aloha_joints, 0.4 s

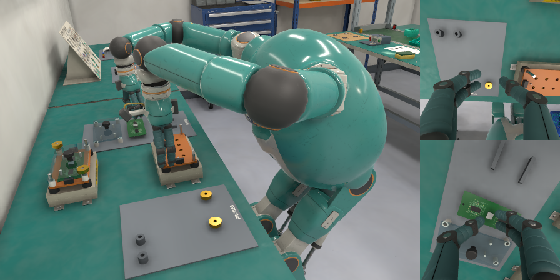R joints 104 82 -69 104 100 -91 -70, 500 -289 869, -6 1 -100, -45 89 3, 18, tips 0 -18 145, 12 17 146, -12 17 147. L joints 125 77 -77 114 -71 92 -24, 459 194 951, 0 0 -100, 1 -100 0, 31, tips 0 25 146, 12 -23 147, -12 -24 147. Torso joints 365. Base. Camera 520 891 1347, -21 -86 -46, -96 26 -5
[2.186, 1.349, -1.347, 1.997, -1.247, 1.611, -0.418, 0.25, 0.000, 0.025, 0.146, 0.012, -0.023, 0.147, -0.012, -0.024, 0.147, 1.812, 1.431, -1.197, 1.819, 1.746, -1.592, -1.217, 0.14, 0.000, -0.018, 0.145, 0.012, 0.017, 0.146, -0.012, 0.017, 0.147, 0.365, 0.000, 0.000, 0.000]

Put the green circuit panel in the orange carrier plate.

[2.186, 1.349, -1.347, 1.996, -1.247, 1.611, -0.418, 0.25, 0.000, 0.025, 0.146, 0.012, -0.023, 0.147, -0.012, -0.024, 0.147, 1.797, 1.430, -1.201, 1.824, 1.734, -1.576, -1.215, 0.14, 0.000, -0.018, 0.146, 0.012, 0.017, 0.147, -0.012, 0.017, 0.147, 0.365, 0.000, 0.000, 0.000]
